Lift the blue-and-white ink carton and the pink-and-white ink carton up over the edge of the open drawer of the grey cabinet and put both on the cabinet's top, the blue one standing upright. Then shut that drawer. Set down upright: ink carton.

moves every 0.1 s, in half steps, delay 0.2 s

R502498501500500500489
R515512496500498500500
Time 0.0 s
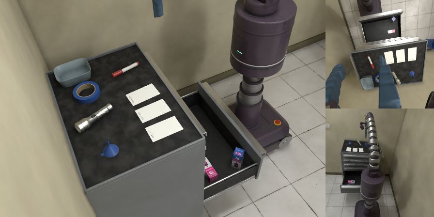C548 R481667513500600500542500409116e527593546

R538536487
R555558481502496499500
R563570474502492499500
R565576472500492500500
R565578472499492498500
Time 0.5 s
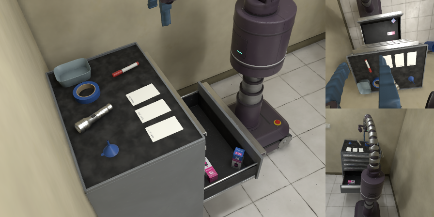C548 R491680509500600501546501411105e535593543

R565580473501490498500
R563578474501490498500
R564578478499490498500
R566582484499490498500
R566580484501488498500
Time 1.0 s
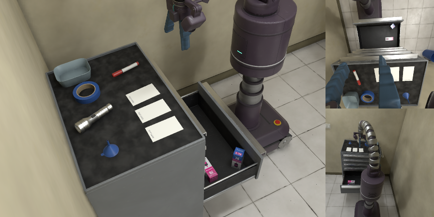C548 R508703501503600503553501415105e544598535

R565580480501488498500
R562580478499488498500
R563580480501488498500
R559578479502488499500
R559588481501486498500
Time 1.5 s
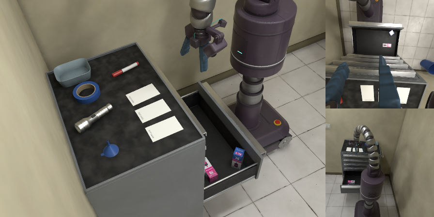C548 R525727495504600506563502422105e550609524

R555590482499488498500
R555590482499488498500
R553586481499486498500
R556588484499486496500
R557590482499488496500
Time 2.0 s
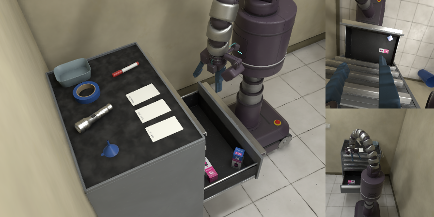C548 R541752490505599510572503431105e556625510

R560584483499488498500
R558588484499488498500
R556588484499488498500
R551588488499490496500
R550592486497490497500
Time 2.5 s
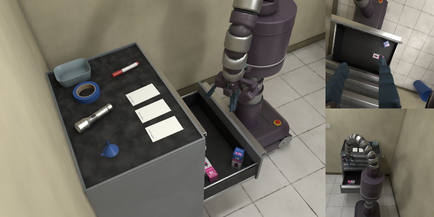C548 R556777485507599513580503440105e562646497

R548594487498490499500
R546592487498490499500
R543594490498490499500
R540596493498492499500
R535600490495492497500
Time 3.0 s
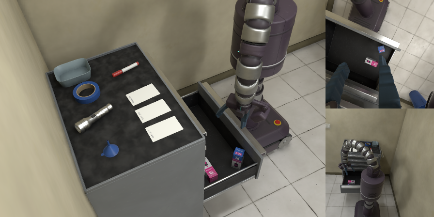C548 R570807481507598517586502450105e570670487

R531602491495494497500
R524594497496496499500
R518584499496496499500
R511562503
R504540499
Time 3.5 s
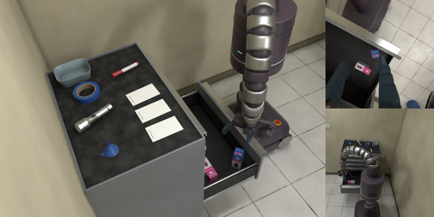C548 R577831480507598518589502454105e573696483

R502520499
hold
hold
hold
hold
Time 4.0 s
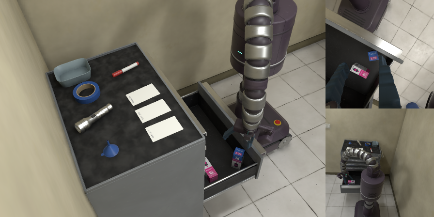C548 R578837480508598516589501454105e572702484

hold
R501494502
hold
R500494500
hold
hold
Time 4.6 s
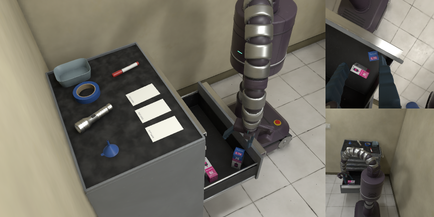C548 R578837480508598516589500454105e572702484

R492498502
R485498500
hold
R497496503
hold
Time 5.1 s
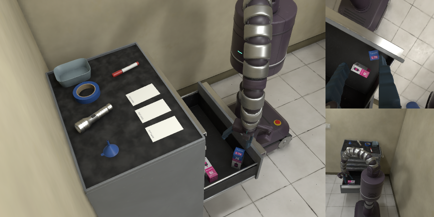C548 R576837479508598516589500454105e570702484

hold
hold
R501504502e500508500
R501518502e498522501
R502530501e500534500
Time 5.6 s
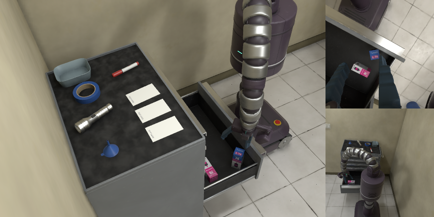C548 R575838480508598516589500454105e570703484

R501540502e498546501
R501550502e496554501
R501556502e498560501
R501550502e499552498
R501540502e500544500
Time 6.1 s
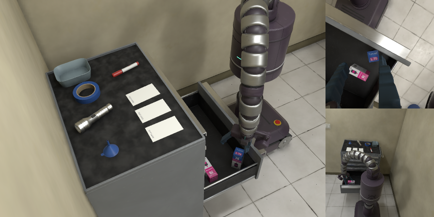C548 R576850480508598516589500454105e570716484

R501536502e500540500
R501540502e500544500
R501542502e500546500
R501540502e498546501
R501538502e500542500
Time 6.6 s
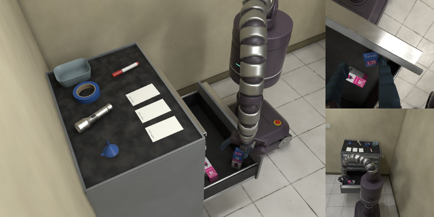C548 R576862480508598516589500454105e570728484

R501534502e501536498
R502522501e502526499
R500506500e501512498
Re498504501
hold
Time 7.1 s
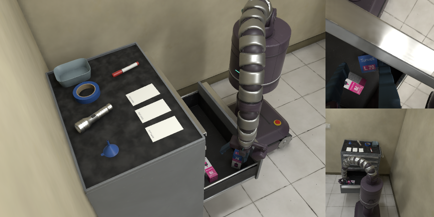C548 R576870480508598516589500454105e570735484

hold
Re499504498
hold
hold
R495500505498500501460
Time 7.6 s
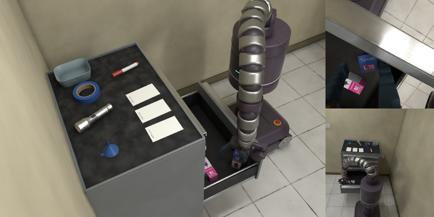C548 R576870479508598516589500454105e570735484

R491498507498500501460
R493498506500500500460
R498492501500500500460
R499474498500500500460
R498448499500500500460
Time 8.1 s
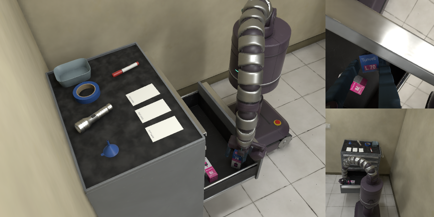C548 R574869480508598515589500454049e569735484

R495420497500498500490
R491400498500496500490
R485390506502494499490
R479390514504490499500
R470394527506486500500
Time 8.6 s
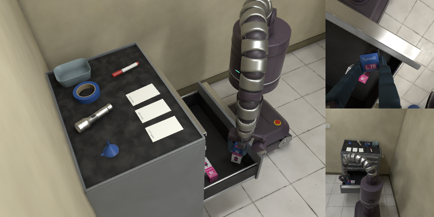C548 R572848480507599513590499456047e571713486

R463398531504486501500
R457404545504484501500
R452406553504484501500
R447412554506482500500
R442416552504482501500
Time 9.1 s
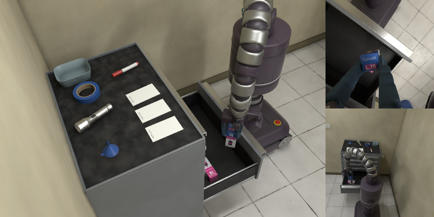C548 R562822490506599514595499469047e566687494

R445420557504480501500
R448414560505480503500
R450412560505480503500
R448412558504478501500
R448416558504478501500
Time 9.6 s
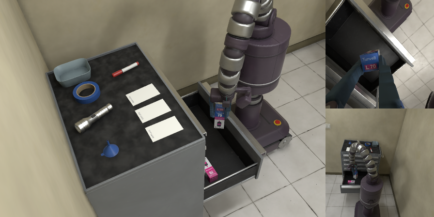C548 R547799505502599515599500487047e558666510

R449414554504478501500
R451410555504478501500
R450412558504478501500
R445416557504478501500
R444418561504478501500
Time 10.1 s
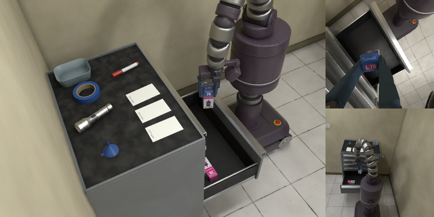C548 R533774521499599515600500509047e553646529

R444418559504478501500
R444418559504478501500
R441416558502478501500
R441414558502478501500
R442412560505478503500
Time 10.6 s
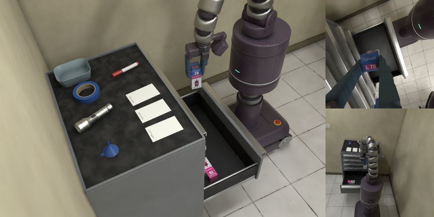C548 R519755535496599515596500528047e549632551

R443412557503480503500
R445414557502480501500
R444414559504480501500e493470556
R443414555502482501500e496472547
R443412555502482501500e494474545
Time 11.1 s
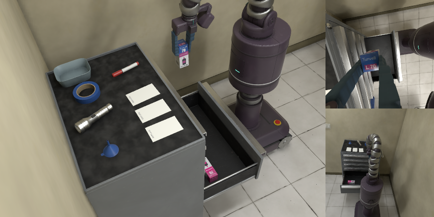C548 R504732551493599514589500546047e547622572

R437414551503484503500e485480537
R431422544503486503500
R430438532503488503500
R437458520503490503500
R461478509
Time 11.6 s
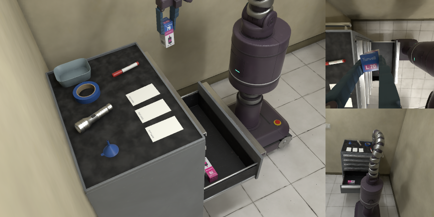C548 R487712563491599512581500558047e542617582

R487492504
hold
hold
R469500494500498500500
R434504485
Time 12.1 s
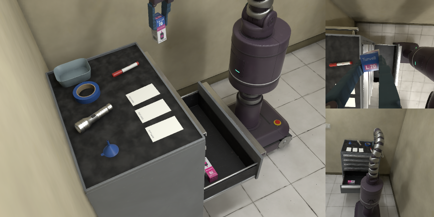C548 R482709564489599514580500560047e540618581

R410508475501498502500
R403510473502496506500
R408508476502494506500
R413504479
R424508482502496506500e442546450
